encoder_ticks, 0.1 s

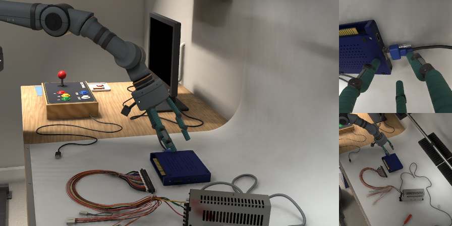R joints -87 99 85 37 -9 33 -67, 708 25 42, 49 -11 -86, -62 65 -43, 65. Torso joints 824. Base. Camera 653 -1263 563, 2 95 -31, 100 -1 4
1056,3171,3016,2464,1944,2421,1287,65,824,0,0,2048

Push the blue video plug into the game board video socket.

1094,3146,3006,2468,1975,2457,1246,65,824,0,0,2048
